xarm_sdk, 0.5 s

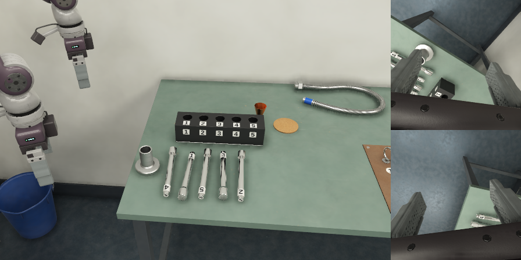R 329 -120 267, 0 0 -100, 0 100 0, 94. L 443 180 308, 0 0 -100, 0 100 0, 94. Base. Camera 464 -778 812, 24 75 -62, 95 -32 -2
right.set_servo_cartesian([328.6, -120.1, 267.0, 179.8, 0.0, -180.0])
right.set_gripper_position(850)
left.set_servo_cartesian([443.2, 180.4, 307.7, 179.8, 0.0, 180.0])
left.set_gripper_position(850)
base.move(0.0, 0.0, 0.0)

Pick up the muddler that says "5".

right.set_servo_cartesian([329.4, -117.7, 266.8, 180.0, -0.1, -180.0])
left.set_servo_cartesian([443.7, 183.3, 306.9, 180.0, -0.1, 180.0])
base.move(56.7, 68.5, -5.5)
